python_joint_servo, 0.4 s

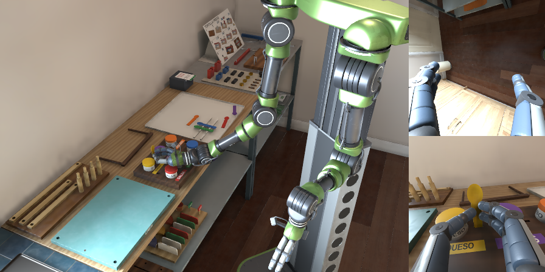R joints 28 -3 57 153 -32 -64, 512 -486 78, 58 -80 -14, -81 -59 2, 3, tips 0 -10 144, 12 11 146, -12 10 147. L joints 26 -17 120 5 -109 6, 385 358 166, 50 24 -83, -69 -46 -55, 126, tips 0 75 145, 12 -74 147, -12 -74 147. Torso joints 816. Base. Camera 1020 1104 1305, -36 -75 -56, -90 43 0
right.servo_j([0.482, -0.047, 0.994, 2.670, -0.551, -1.110])
right.gripper.move(0.003)
right.move_thumb(0.000, -0.010, 0.144)
right.move_index(0.012, 0.011, 0.146)
right.move_middle(-0.012, 0.010, 0.147)
left.servo_j([0.451, -0.299, 2.101, 0.083, -1.905, 0.111])
left.gripper.move(0.126)
left.move_thumb(0.000, 0.075, 0.145)
left.move_index(0.012, -0.074, 0.147)
left.move_middle(-0.012, -0.074, 0.147)
torso.move(0.816)
base.move(0.000, 0.000, 0.000)

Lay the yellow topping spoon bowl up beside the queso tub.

right.servo_j([0.484, -0.047, 0.996, 2.664, -0.550, -1.102])
right.gripper.move(0.017)
right.move_thumb(0.000, -0.019, 0.146)
right.move_index(0.012, 0.017, 0.147)
right.move_middle(-0.012, 0.017, 0.147)
